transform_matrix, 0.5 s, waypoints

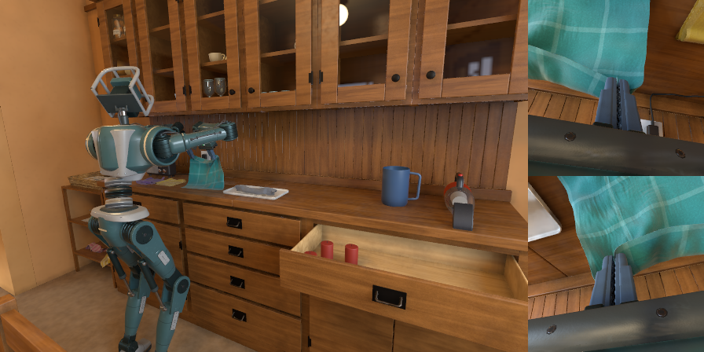R 510 -116 374, 48 -2 -87, 3 100 0, 2. L 516 64 373, 48 -2 -88, 4 100 0, 2. Base. Camera -834 -1260 599, 85 50 -20, 50 -86 -3
right matrix: -0.874 0.033 0.484 0.510 0.028 0.999 -0.018 -0.116 -0.485 -0.002 -0.875 0.374; gripper: 0.002
left matrix: -0.875 0.038 0.483 0.516 0.034 0.999 -0.017 0.064 -0.483 0.001 -0.876 0.373; gripper: 0.002
base: 0.000 0.000 0.000

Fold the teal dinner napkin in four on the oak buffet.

right matrix: -0.904 0.032 0.426 0.551 0.029 0.999 -0.014 -0.119 -0.426 0.000 -0.905 0.340; gripper: 0.004
left matrix: -0.904 0.039 0.426 0.557 0.035 0.999 -0.018 0.062 -0.426 -0.001 -0.905 0.338; gripper: 0.003
